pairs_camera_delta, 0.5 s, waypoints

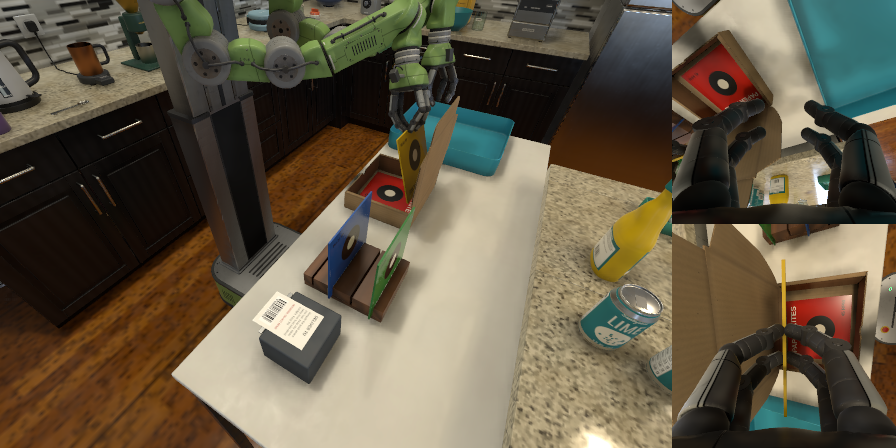R 196 -255 822, 12 94 32, -82 -9 57, 0, tips 18 -6 146, 18 8 146, -18 8 146, -18 -7 146. L 303 -380 951, 11 85 52, 86 -34 38, 44, tips 18 30 146, 18 -30 146, -18 -30 146, -18 30 146. Base. Camera 1443, 2 -72 -69

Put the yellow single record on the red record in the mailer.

R: position x=+9 y=+39 z=+28 rotation rx=+1.6 ry=+0.3 rz=-0.6 thumb thumb_x=+0 thumb_y=+16 thumb_z=-8 index index_x=+0 index_y=-22 index_z=-12 middle middle_x=+0 middle_y=-23 middle_z=-12 ring ring_x=+0 ring_y=+22 ring_z=-12 | L: position x=+0 y=+0 z=+0 rotation rx=+0.5 ry=+0.2 rz=+0.7 grip=+1 thumb thumb_x=+0 thumb_y=+0 thumb_z=+0 index index_x=+0 index_y=+0 index_z=+0 middle middle_x=+0 middle_y=+0 middle_z=+0 ring ring_x=+0 ring_y=+0 ring_z=+0 | base forward=+0 left=+1 turn_left=+0.0
